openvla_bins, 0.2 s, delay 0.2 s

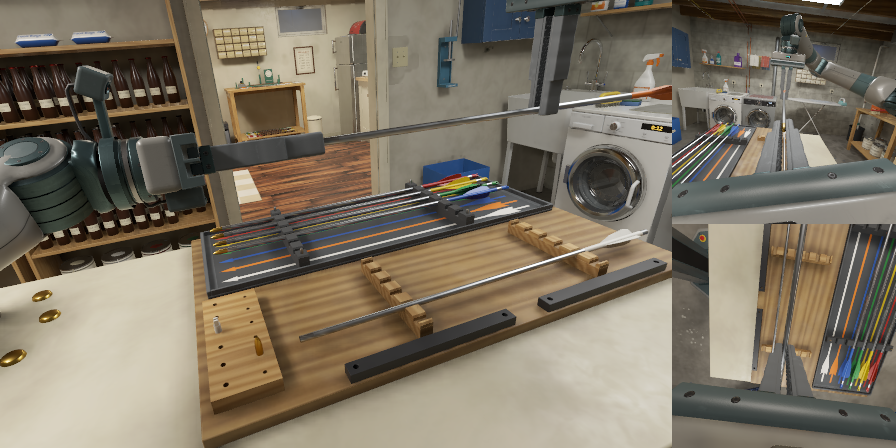R 285 -164 518, 7 91 42, -35 -37 86, 8. L -28 -88 422, 93 -20 29, 32 13 -94, 8. Base. Camera 373, -7 -91 -42

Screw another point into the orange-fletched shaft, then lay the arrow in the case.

128 128 128 128 128 128 0 128 128 128 165 120 140 0 128 128 128
